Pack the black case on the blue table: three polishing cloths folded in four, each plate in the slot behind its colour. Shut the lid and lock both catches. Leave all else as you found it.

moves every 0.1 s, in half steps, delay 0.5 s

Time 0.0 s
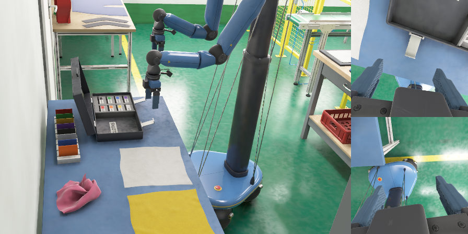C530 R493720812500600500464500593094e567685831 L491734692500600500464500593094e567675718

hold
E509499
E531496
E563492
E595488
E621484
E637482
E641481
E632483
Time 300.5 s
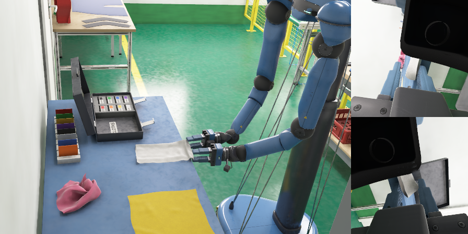C530 R536768662405503470497400499032e630710722 L541768637401504487504600501032e650710617

hold
R502498500500500500495 L500500500500500500495
hold
R500500500500500500497 L500500500500500500497
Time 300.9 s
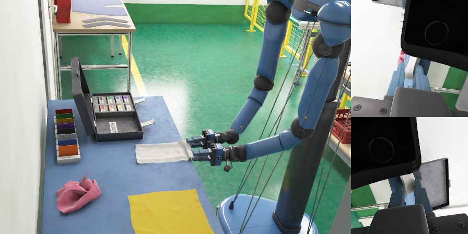C530 R536768662405503470497400499020e630710722 L542768637401504487504600501020e650710617

hold
R500500500500500500497 L500500500500500500497
hold
hold
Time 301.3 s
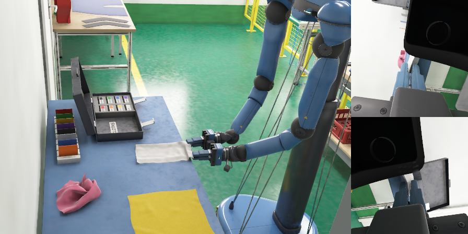C530 R536768662405503470497400499008e630710722 L542768637401504487504600501008e651710617

R500498500500500500504 L500498500500500500504
hold
R500496500500500498500 L500496500
R498486500501500494500 L498484500501500496500
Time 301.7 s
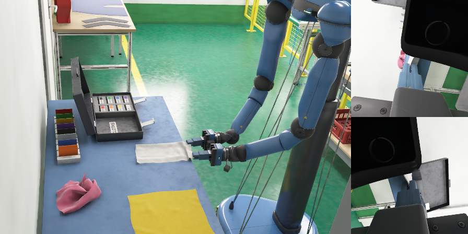C530 R536768662405503470497400499002e630710722 L541768637401504487504600501002e650710617

R496470501502500490500 L496470499502500490500
R494454501504500484500 L495456497504500484500
R492444498505500481500 L492444498505500481500
R486440497504500482500 L486440497505500481500
R479442495504500484500 L479442495504500482500
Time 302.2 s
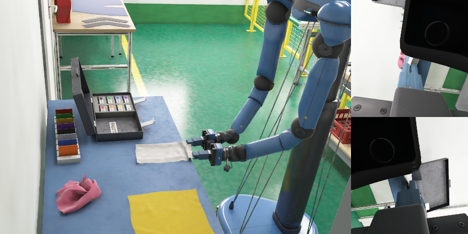C530 R536768662405504470496400499002e630710723 L541768637401504487504600501002e651710617

R473444494504500484500 L473444494504500484500
R473446494504500482500 L473446494502500484500
R473446494504500482500 L473446494502500484500
R473446494504500484500 L475444494504500484500
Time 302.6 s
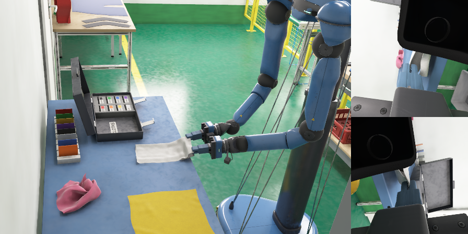C530 R534758661406516470485401496002e637710730 L540759636402515487515599504002e660710612

R475446494504500484500 L475444494504500482500
R475444494504500482500 L472446496504500482500
R473446494504500482500 L472448496504500482500
R471446491504500484500 L472446496504500482500
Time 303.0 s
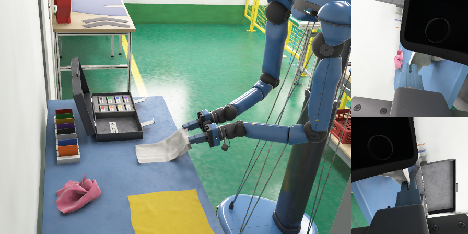C530 R529746660409528471472404494002e639709731 L534746635405528488527596506002e662710612

R469448491504500484500 L469448493504500484500
R465450492503500486500 L465450492503500486500
R463450491503500486500 L463450491501500486500
R461450491503500486500 L463450491501500488500
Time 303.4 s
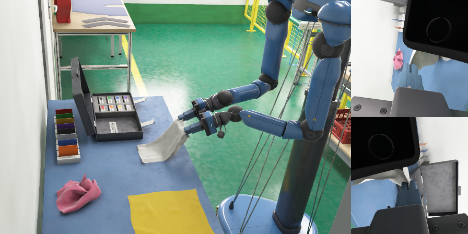C530 R523733659413540472461408492002e636710727 L529733634409540489539592509002e658710614

R461452491505500487500 L461452491503500488500
R463450493505500487500 L461450491503500486500
R463450491503500486500 L463450491503500486500
R465450492501500488500 L465450492503500486500
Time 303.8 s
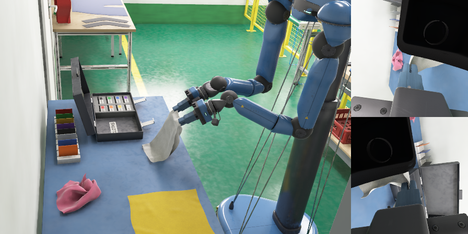C530 R516721657418551473450414489002e626710719 L522721632414551490550586512002e647710618

R469446493502500490500 L469446493503500488500
R473444494502500490500 L473442494502500490500
R475442494502500490500 L475442494502500490500
R477444495502500492500 L475444494502498492500
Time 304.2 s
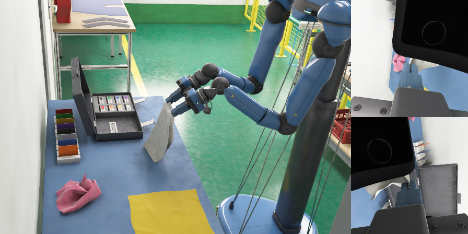C530 R507710655424560474442420487002e613708711 L513710630420559491558580513002e632708620

R479452495502500492500 L481454495501498494500
R484466496 L486466497501500494500
R494482499500500498500 L494482499
hold
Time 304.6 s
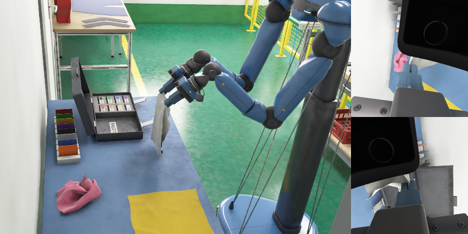C530 R500699654429566475435425485002e599703703 L506698629425566493565575514002e616703622

hold
hold
hold
hold
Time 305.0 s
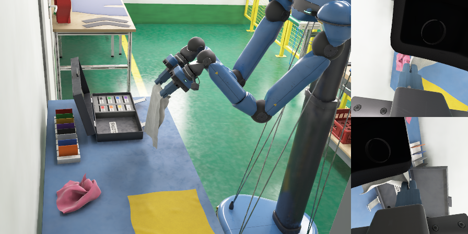C530 R495688653433570476431429484002e588698698 L501688628429570493569571516002e605697623

hold
hold
hold
hold
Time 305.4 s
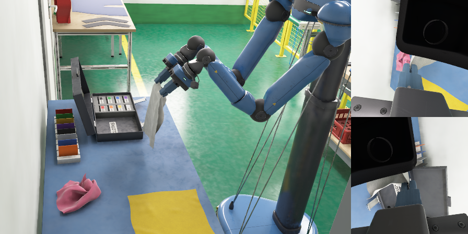C530 R495688653433570476431429484002e588697698 L501688628429570493569571515002e604696623

hold
hold
hold
hold
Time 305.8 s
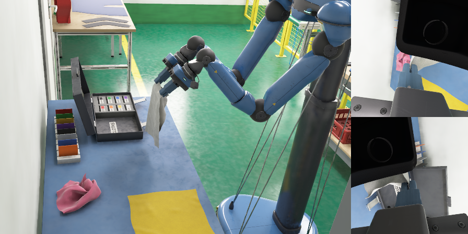C530 R495688653433570476431429484002e588697698 L501688628429571493569571516002e604696623

hold
hold
hold
hold
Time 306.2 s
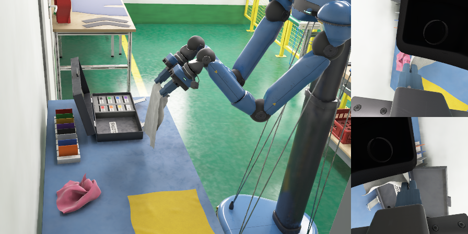C530 R495688653433570476431429484002e588697698 L501688628429570493569571516002e604696623

hold
hold
hold
hold
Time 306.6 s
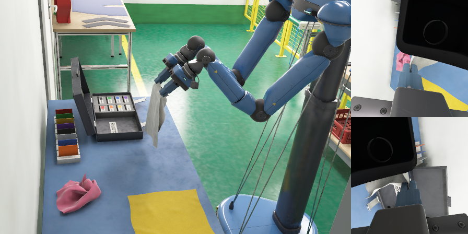C530 R495688653433570476431429484002e588697698 L501688628429570493569571516002e604696623

hold
hold
hold
hold
